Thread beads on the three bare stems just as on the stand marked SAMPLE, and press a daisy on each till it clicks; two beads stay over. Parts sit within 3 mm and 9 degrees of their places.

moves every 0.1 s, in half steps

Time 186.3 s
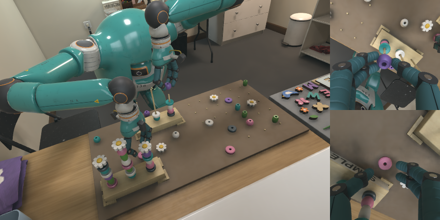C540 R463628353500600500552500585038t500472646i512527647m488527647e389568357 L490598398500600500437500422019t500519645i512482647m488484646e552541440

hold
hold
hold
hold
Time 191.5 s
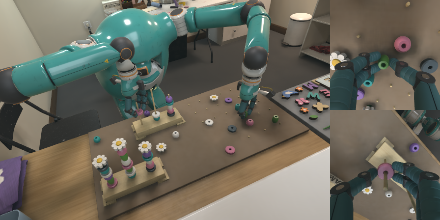C540 R462615386500600500541500591025t500478645i512520646m488521646e394561357 L563637393500600500437500422013t500515645i512485647m488486647e581567465

R498550501t500504499m500497500
R498534501t500501500i500499500m500499500
R501516502t500499500i500501500m500501500e502502499
R501506502t500498500i500503500m500502500e496494499
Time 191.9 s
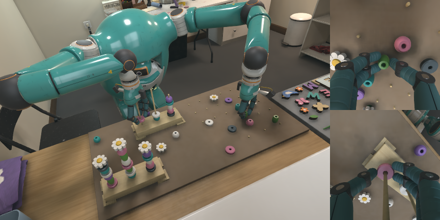C540 R461624386500600500540501591026t500477646i512520646m488521647e394564356 L563637393500600500437500422012t500515646i512485647m488487647e581567465

Rt500497500i500504500m500503500
hold
hold
hold
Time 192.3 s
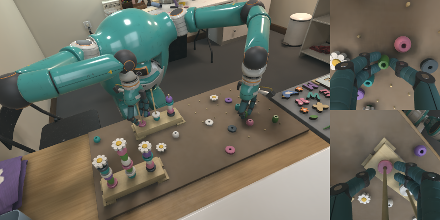C540 R461624386500600500540500591032t500475646i512524646m488524647e394564356 L563637393500600500437500422012t500515646i512485647m488487647e581567465

R500484500 L500484500500498500500
R499462498500502500500 L498462501500496500500
R499434498500504500500m500501500 L483440499500494500500
R500412500500504500500 L466426499500494500500
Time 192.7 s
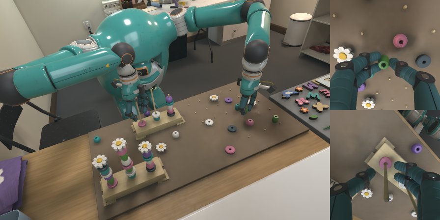C540 R461616386500600500542500591032t500474646i512524646m488524647e393560357 L561630393500600500439500420012t500515646i512485647m488487647e581564465

R499406498500504500500 L444420495500494500500e483454487
R494412496501504502500 L427422495500494500500
R478428484501504502500 L414430495502494499500
R459446471500504500500 L408438495502494499500
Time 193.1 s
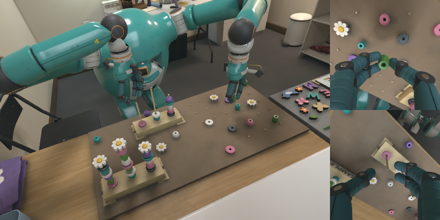C540 R459598384500600500544500590033t500474646i512524646m488525647e391553359 L547613392500600500443500418012t500515646i512485647m488487647e576555461

R435466456500504500500 L405442493500494500500
R419482447500504500500 L403448494500494500500
R412496443500504500500 L401452493500494500500
R412508443500504500500 L399456493501494502500
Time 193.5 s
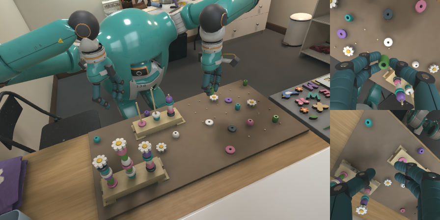C540 R443593374500600500547500588033t500474646i512524646m488525647e371554368 L525602391501600500447500415012t500515646i512485647m488487647e568548452

R412518443498504501500 L397460494501494502500e444464458
R414526444498504501500 L397462494500494500500
R420538449500504500500 L394464493500494500500
R430546454500504500500 L392470493501494502500
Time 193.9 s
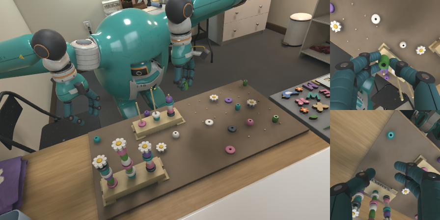C540 R424599362500600500550500587033t500474646i512524646m488525647e354554382 L503593390500600500451500413012t500515646i512485647m488487647e555541443

R454544469498504501500e470504535 L392474492501494502500
R476534485498504501500 L392478492500494500500
R492518494 L392486493500494500500
R497506499 L392494493498494501500
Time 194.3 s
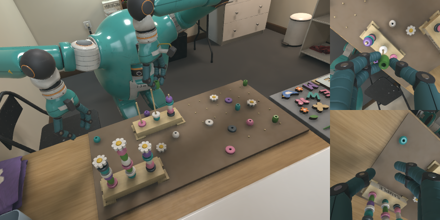C540 R417606357500600500552500585033t500474646i512524646m488525647e349555387 L479588388500600501455501411012t500515646i512485647m488487647e537537434

L405510493498494501500
L422522494498494501500e437500481
L451530497501494502500
L477530499501496502500
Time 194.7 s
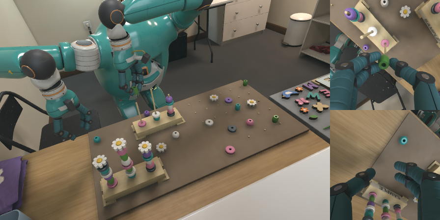C540 R417606357500600499552501585033t500474646i512524646m488525647e349555387 L462592387500600500459500409012t500515646i512485647m488487647e523537429

L494520500
hold
L500500500
hold
L500502500
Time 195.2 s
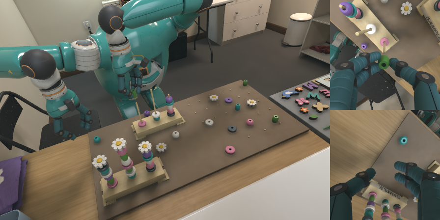C540 R417606357500600499552501585033t500474646i512524646m488525647e349555387 L461595387500600500460500409012t500515646i512485647m488487647e523538428

L500514500
L502526499
L502528499
L500524500
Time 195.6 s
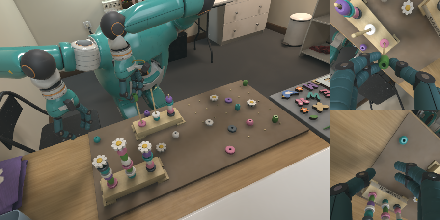C540 R417606357500600499552501585033t500474646i512524646m488525647e349555387 L461599386500600500460500409012t500515646i512485647m488487647e524540428

L498524501
L500528500
L500544500
L500560500
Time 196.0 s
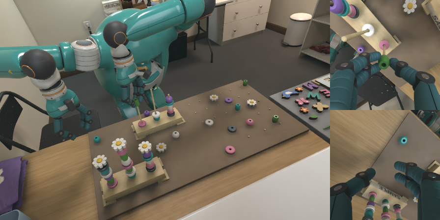C540 R417606357500600499552501585033t500474646i512524646m488525647e349555387 L461606386500600500460500409012t500515646i512485647m488487647e524544426

L500568500
L500568500
L500562500
L500552500t500496499i500503499m500503499
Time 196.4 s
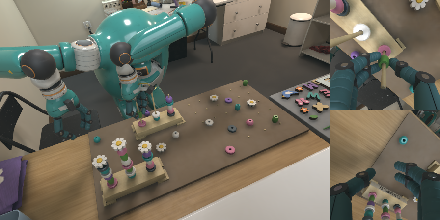C540 R417606357500600499552501585033t500474646i512524646m488525647e349555387 L461620386500600500460500409012t500515646i512485647m488487647e525551424

L500534500t500499500i500501500m500501500
L500516500t500501500i500499500m500499500
L500506500t500502500i500498500m500498500
Lt500503500i500496500m500496500
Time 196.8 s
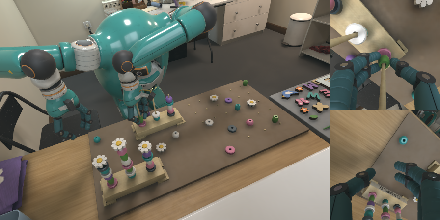C540 R417606357500600499552501585033t500474646i512524646m488525647e349555387 L461625386500600500460500409015t500517646i512484647m488485647e525553423

Lt500503500
Li500498500m500497500
hold
L500496500
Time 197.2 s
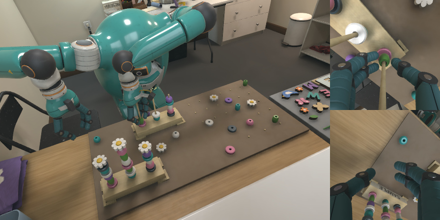C540 R417606357500600499552501585033t500474646i512524646m488525647e349555387 L461625386500600500460500409021t500520646i512481647m488482647e525553423

L500482500
L500464500500502500500
L499448503500504500500e497468509
L492442509500506500500
